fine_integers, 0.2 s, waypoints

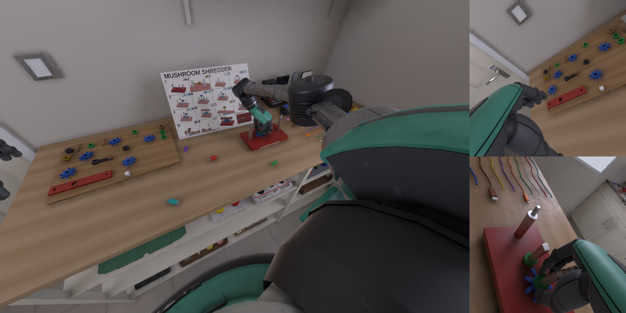R 477 -522 59, 1 -2 -100, -86 -50 0, 19, tips 15 28 125, 24 63 126, 6 62 125, -10 44 56, -22 42 51. L 486 189 279, 0 0 -100, -100 0 0, 96, tips 15 12 123, 21 -106 124, 4 -106 125, -13 -107 122, -28 -104 102. Base. Head -37 46. Camera 78 -49 529, 53 -42 -74, -60 -80 2
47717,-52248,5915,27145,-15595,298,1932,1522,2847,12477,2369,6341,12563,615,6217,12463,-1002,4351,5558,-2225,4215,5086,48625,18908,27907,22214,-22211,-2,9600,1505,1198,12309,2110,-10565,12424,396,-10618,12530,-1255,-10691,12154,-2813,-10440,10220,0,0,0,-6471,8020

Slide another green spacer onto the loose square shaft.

47737,-52252,6027,27143,-15594,294,443,1522,3447,12327,2369,6041,12463,615,6016,12363,-1013,4369,5541,-2168,4173,5097,48648,18895,27898,22214,-22211,-1,9600,1502,1198,12309,2112,-10565,12424,396,-10618,12530,-1256,-10691,12154,-2815,-10440,10221,-3,-17,-3,-6486,7996
